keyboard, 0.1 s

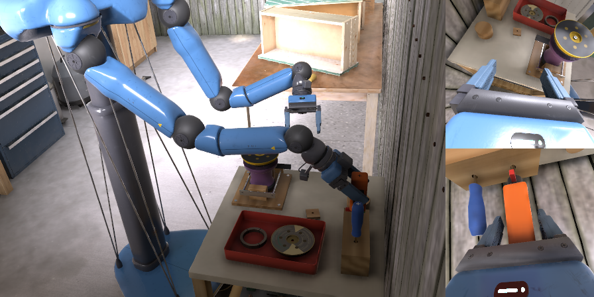R 291 740 946, 71 67 -20, 27 0 96, 72. L 194 758 1333, -10 64 -76, -99 0 13, 94. Base. Camera 1720, -6 51 86, 99 11 0

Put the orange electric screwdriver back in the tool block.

R> a7 r8 w2
